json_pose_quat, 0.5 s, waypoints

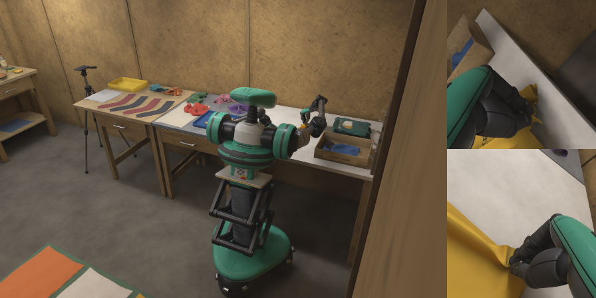R 702 -151 47, 0 -3 -100, 26 97 -3, 0, tips 15 40 125, 22 47 125, 3 49 125, -12 47 121, -28 49 109. L 347 -54 48, 11 -4 -99, 20 98 -2, 0, tips 13 -40 125, 22 -50 126, 2 -48 126, -12 -47 122, -28 -49 110. Base. Camera -1395 -652 1164, 74 42 -53, 46 -89 -5
{"right": {"position": [0.702, -0.151, 0.047], "rotation": [0.001, -0.129, -0.992, 0.015], "gripper": 0.000, "thumb": [0.015, 0.040, 0.125], "index": [0.022, 0.047, 0.125], "middle": [0.003, 0.049, 0.125], "ring": [-0.012, 0.047, 0.121], "little": [-0.028, 0.049, 0.109]}, "left": {"position": [0.347, -0.054, 0.048], "rotation": [0.055, 0.100, 0.993, -0.016], "gripper": 0.000, "thumb": [0.013, -0.040, 0.125], "index": [0.022, -0.050, 0.126], "middle": [0.002, -0.048, 0.126], "ring": [-0.012, -0.047, 0.122], "little": [-0.028, -0.049, 0.110]}, "base": [0.000, 0.000, 0.000]}

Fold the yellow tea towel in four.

{"right": {"position": [0.694, -0.186, 0.081], "rotation": [0.005, -0.154, -0.988, 0.011], "thumb": [0.019, 0.072, 0.108], "index": [0.019, 0.032, 0.116], "middle": [0.004, 0.040, 0.120], "little": [-0.027, 0.049, 0.109]}, "left": {"position": [0.345, -0.073, 0.081], "rotation": [0.043, 0.136, 0.990, -0.021], "thumb": [0.019, -0.074, 0.108], "index": [0.019, -0.031, 0.117], "middle": [0.005, -0.038, 0.121], "little": [-0.028, -0.048, 0.110]}}
